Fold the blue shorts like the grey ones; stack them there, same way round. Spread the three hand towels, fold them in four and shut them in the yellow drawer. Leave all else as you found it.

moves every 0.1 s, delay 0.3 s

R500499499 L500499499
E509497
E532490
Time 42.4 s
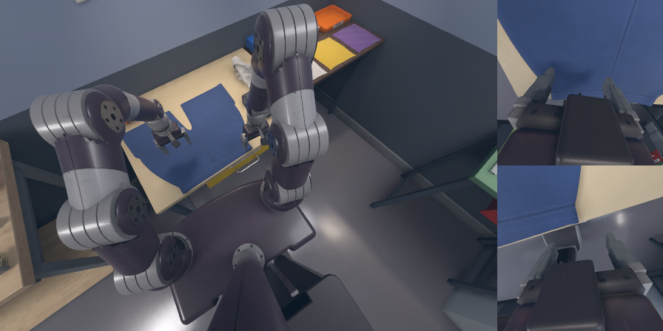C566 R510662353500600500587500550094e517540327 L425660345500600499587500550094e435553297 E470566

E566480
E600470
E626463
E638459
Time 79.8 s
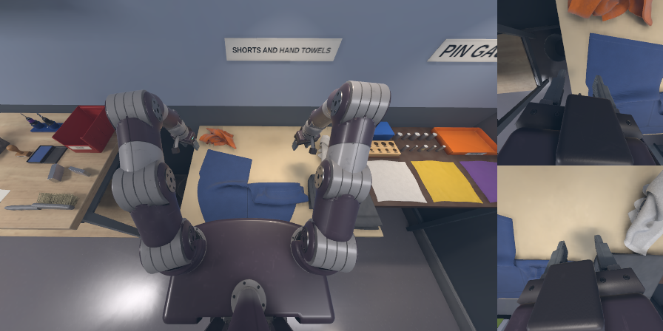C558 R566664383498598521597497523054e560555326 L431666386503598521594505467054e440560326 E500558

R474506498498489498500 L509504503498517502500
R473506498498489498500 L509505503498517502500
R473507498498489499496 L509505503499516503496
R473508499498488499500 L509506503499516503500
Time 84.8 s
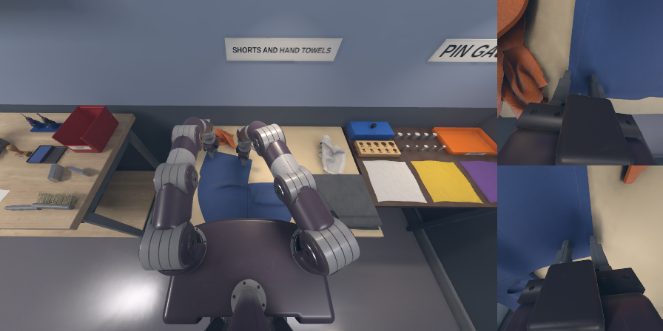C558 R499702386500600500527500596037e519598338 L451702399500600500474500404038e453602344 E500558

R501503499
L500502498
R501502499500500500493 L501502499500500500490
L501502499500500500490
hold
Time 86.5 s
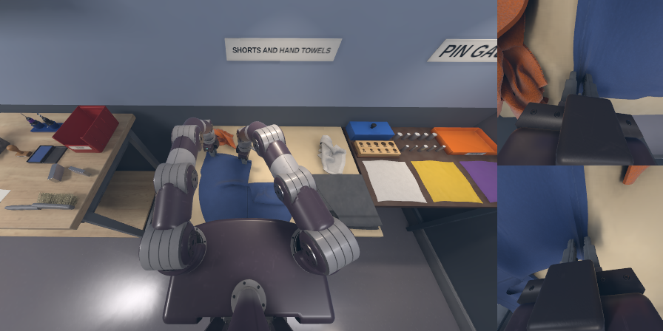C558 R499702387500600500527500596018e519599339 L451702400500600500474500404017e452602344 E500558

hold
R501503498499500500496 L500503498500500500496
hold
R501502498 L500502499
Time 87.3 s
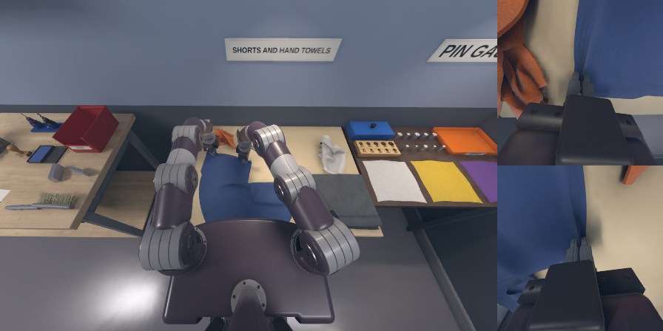C558 R499702387500600500527500596007e519599339 L451702400500600500474500403007e452603345 E500558

hold
R501502498
hold
hold
R501503498
hold
hold
R501502498
hold
hold
R501503498
hold
hold
R501502498
hold
hold
R501503498
hold
hold
R501502498
hold
hold
R501503498
hold
hold
R501502498
hold
hold
R501503498
hold
hold
R501502498
hold
hold
R501503498
hold
hold
R501502498
hold
hold
R501503498
hold
hold
R501502498
hold
hold
R501503498
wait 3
R501502498
hold
hold
R498501502501498499500 L497501498501498500500
R494498506503495499500 L494499499502496500500
R490495511504493500500 L489496499502494501500
R487493514505491500500 L486493499503492501500
R485491514506491499500 L484491498504491500500
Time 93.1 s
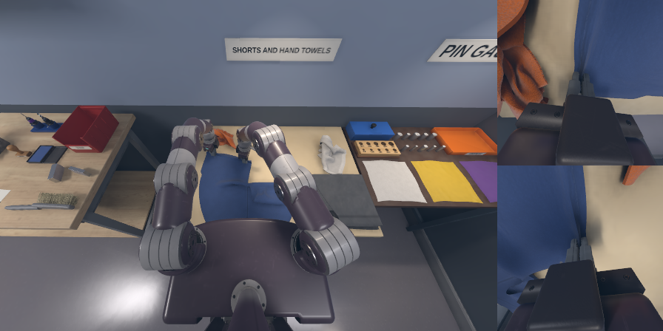C558 R498702387500600500526500597007e518599339 L450702400500600500475500403007e452603344 E500558

R484490512507491499500 L483489498505491500500
R484489512507491499500 L482489498505491500500
R484490511506492499500 L481490497505492499500
R486492509505493500500 L484492497505493499500
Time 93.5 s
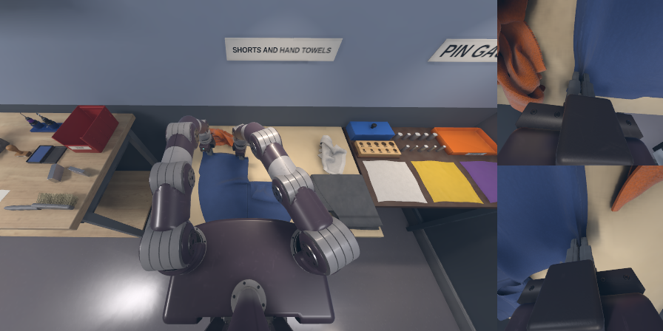C558 R493700392501600507514493599007e516601337 L445700399500600504485504401007e449598343 E500558

R489494505504495500500 L487493498504495500500
R495496502
R499498500501499500500 L498497499
hold
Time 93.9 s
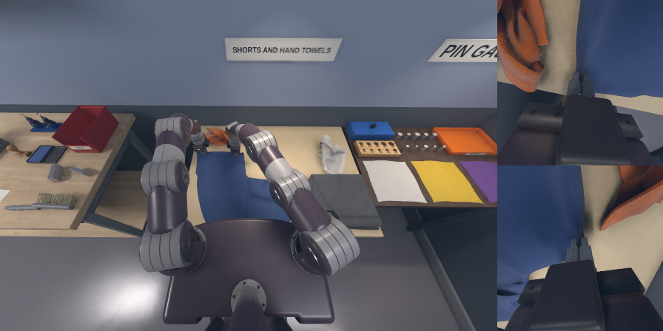C558 R486697398501599515502485599007e513603336 L438697399500599512497512401007e445592341 E500558

L501499499
hold
hold
hold
R502499498 L502499499
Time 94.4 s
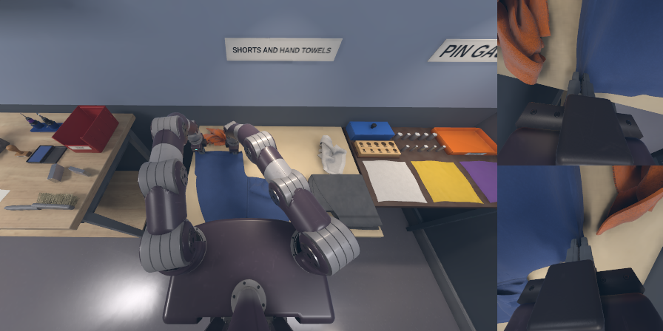C558 R485696398501599517500483599007e512603335 L436696399500599513499513401007e444591341 E500558

L502499499501499500500
hold
hold
R501493497 L500492497
R501486495 L500485495
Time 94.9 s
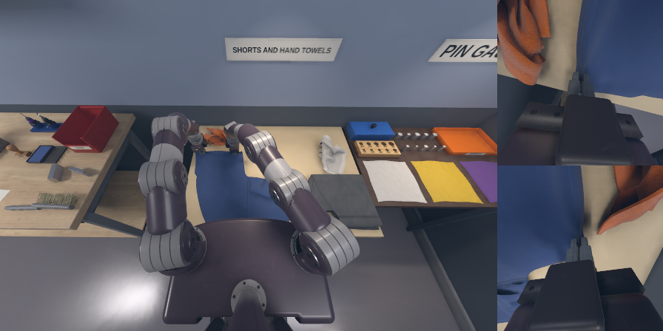C558 R485696398501599517500483599007e512603335 L436696399500599514500514401007e444590341 E500558

R501478492 L501478492501500500500
R501475490 L501475489502500500500
R501473488 L500473488
R501475487501500500500 L500475487501500500500
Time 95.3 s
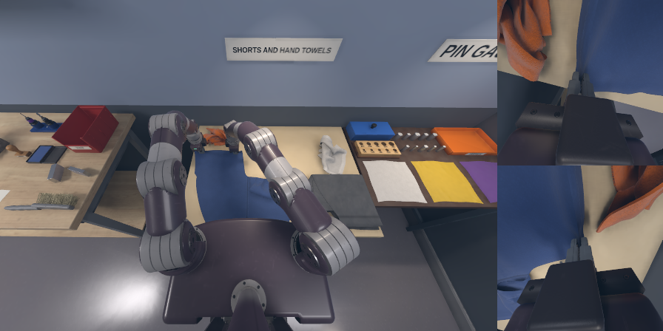C558 R485692397500598517500483598007e512599335 L436692397500599514500514401007e444587340 E500558

R501476486 L501476486
R501477484 L501477484
R501477482 L501477482500500500500
R501478480 L501477480
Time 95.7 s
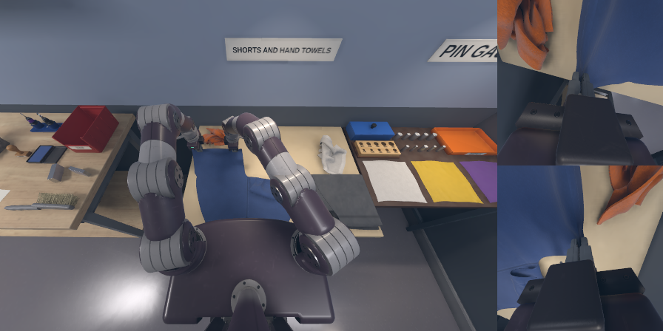C558 R485682393500598519500481598007e512586333 L436682393500599517500517401007e444576336 E500558

R501479477 L501478478
R501481476 L501481477
R502484476 L500484476
R501487476 L500487475500500500500
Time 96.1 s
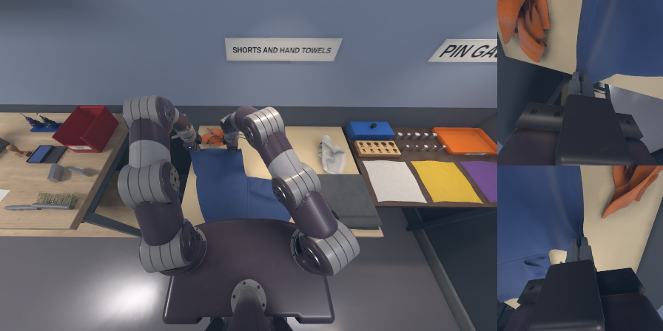C558 R485673385500598519500481598007e512574328 L436673385500598518500518402007e444566330 E500558

R501489475500500500500 L501489475
R501491474 L501490474501500500500
R501492472501500500500 L501492472
R501493472 L501493472501500500500
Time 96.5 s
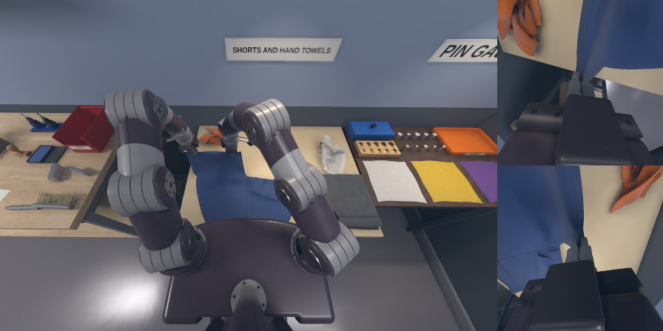C558 R485667376500598519500481598007e513564322 L435667376500598518500518402007e444557323 E500558

R501494472501500500500 L501494471501500500500
R501495472501500500500 L501495472
R501498472501500500500 L501498472501500500500
R501501472501500500500 L500501472
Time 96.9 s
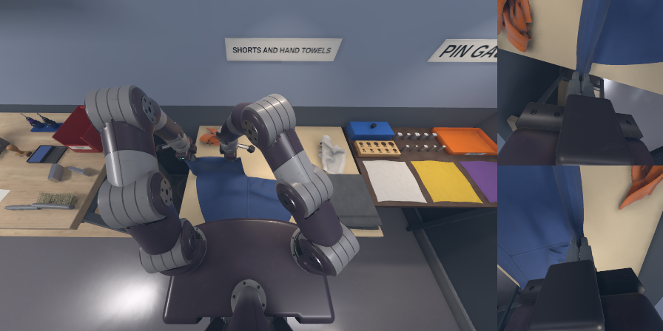C558 R485664365500598520500480598007e513557316 L436664365500598520500520402007e444550315 E500558

R501505472501500500500 L500505473501500501500
R501508473501500500500 L501508473501500501500
R501511474501500500500 L501510473501500500500
R501513474501500500500 L500512473501500500500
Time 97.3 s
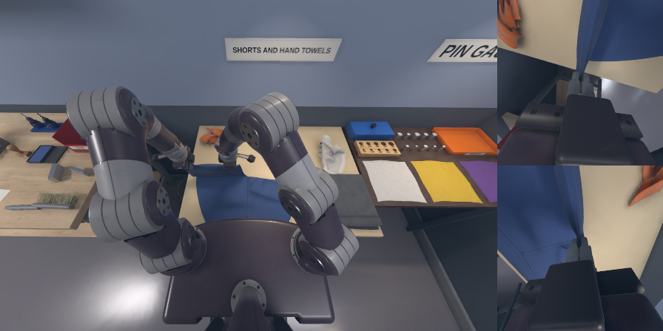C558 R485664353500597522500478597007e512552309 L435664353500598522500522402007e444547308 E500558

R501513475 L501513475501500500500
R501514477501500500500 L501514477
R501516479 L501516478
R501518481e489510498 L501519479
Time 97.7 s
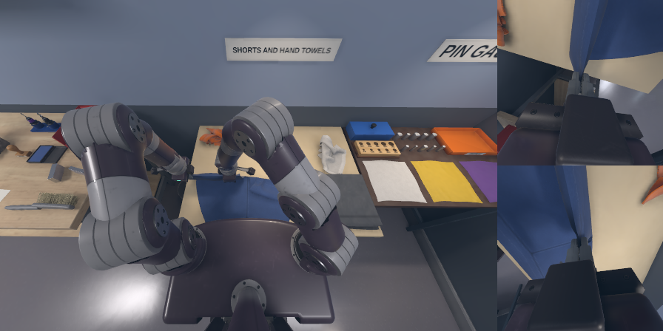C558 R485669343500597524500476597006e509551305 L435668343500597523499523403007e445549301 E500558

R501520482e488513498 L501521481e501511493
R501522483500500501500 L501522482
R501519487 L500519486
R501514490 L500513491499500500500
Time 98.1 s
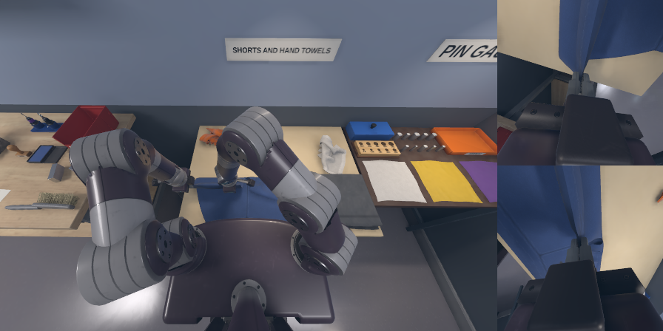C558 R485676334500597524500476597006e505555304 L435676335500597524499524403007e446556293 E500558

R501508494 L501507495
hold
hold
hold
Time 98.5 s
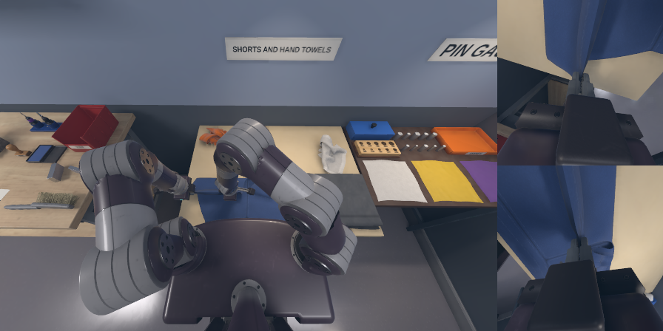C558 R485683329500597524500476597006e501560302 L435682330501597523500523403007e445562292 E500558

L501499499
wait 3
R501503496499500500500 L501503496
R501507493497500500500 L501507492498500501500
R501511490495500500500 L502511488497500501500
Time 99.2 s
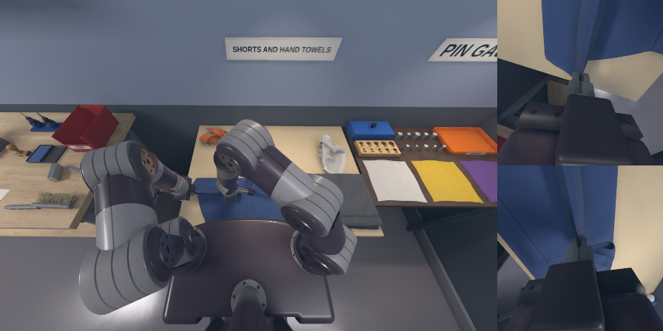C558 R485683329500597524500476597006e501561302 L435683330500597523500523403007e445562292 E500558

R502514488494500500500 L502514486495500500500
R502516486494500500500 L501516485495500500500
R501516486495500500500 L501516485495500500500
R501516486495500500500 L501516485496500500500
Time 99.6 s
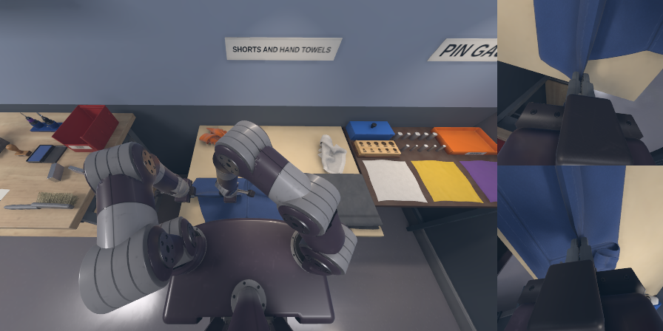C558 R485686327500598521500479598007e500562303 L436686327500598520499520402007e445564292 E500558

R501515486496500500500 L501515486496500501500
R501513488497500500500 L501512489497500501500
R501509490498500500500 L501509491497500500500
R501504495 L500504495
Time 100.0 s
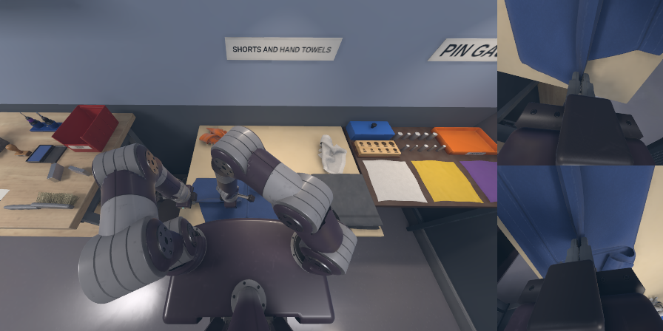C558 R485693321500599513501487599007e497568304 L436693321500599513499513401007e443569295 E500558

R501501498
L501499499
R501499499499500501500
hold
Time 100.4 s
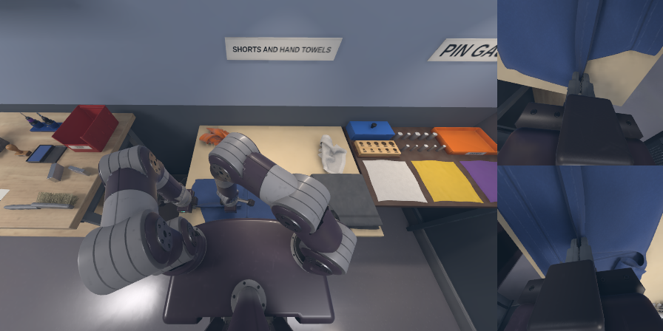C558 R485697318501600510501490600007e495571304 L436697318500600509499509400007e442572297 E500558

R501500499500500500500
hold
hold
R501499500
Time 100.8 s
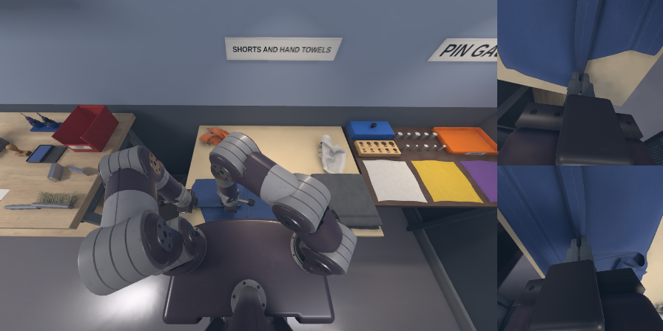C558 R485697318500600509501491600007e496571304 L436697318500600510499510400007e442572297 E500558

hold
R501499499500500500539 L501499499500500500538
R501499499
hold
hold
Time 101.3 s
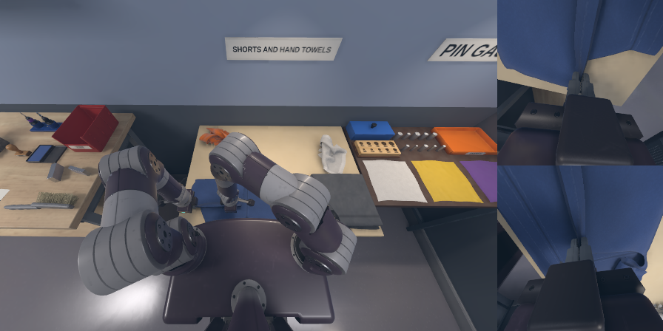C558 R485697318500600509501491600007e496571304 L436697317500600510499510400007e442572297 E500558

hold
hold
hold
hold
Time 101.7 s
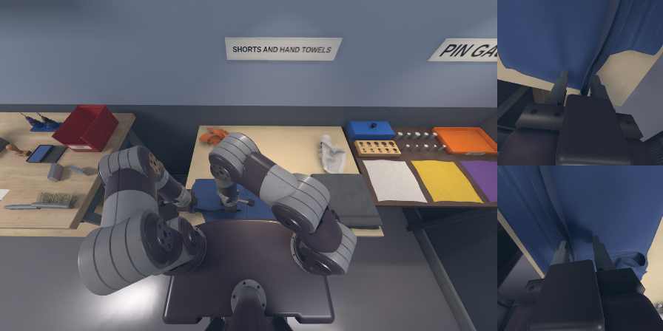C558 R485697318500600509501491600046e495571304 L436697317500600509499509400045e442572297 E500558

R501500500
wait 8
R501499499
hold
R501498499499500500500 L501498500500499500500
R502489499498500500500e502491502 L501490500500496500500
R502480499496500500500 L501480500500492500500
R503472500494499500500 L502472501500489499500
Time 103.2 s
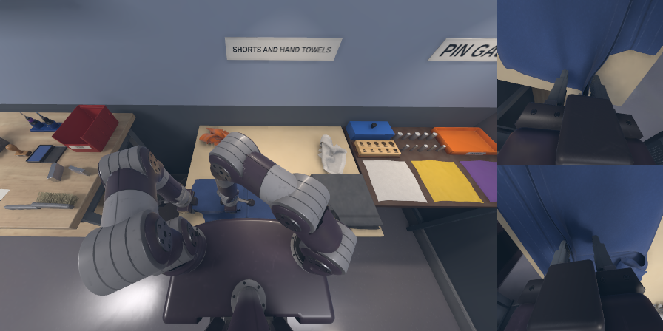C558 R485697318500600509501491600046e495571304 L436697317500600509499509400045e442572297 E500558

R506470501493499500500e523477499 L502469504500486499500
R511472509 L504470513500488499500
R518476516495500500500 L508474521500492499500
R524477526 L510475532500494499500
